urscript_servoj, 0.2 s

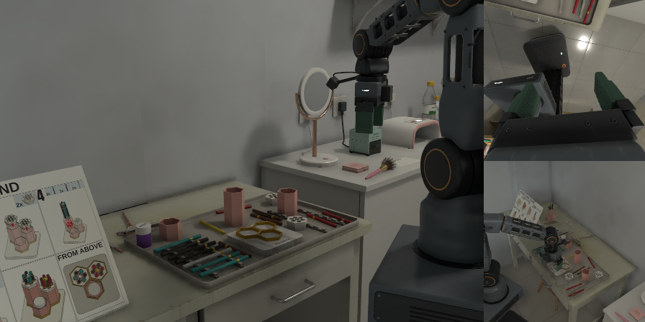R joints 46 -5 119 0 66 -46, 289 -237 304, 0 0 -100, 0 -100 0, 94. Torso joints 465. Base. Camera -2 1010 537, 44 -86 -25, -89 -45 -2
servoj([0.8038, -0.0954, 2.0812, -0.0007, 1.1561, -0.8039])
rq_move(0)
set_torso([0.465])
set_base([0.000, 0.000, 0.0000])

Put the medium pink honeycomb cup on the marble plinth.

servoj([0.8084, -0.0993, 2.0839, 0.0011, 1.1560, -0.8087])
set_base([0.012, 0.000, 0.0407])
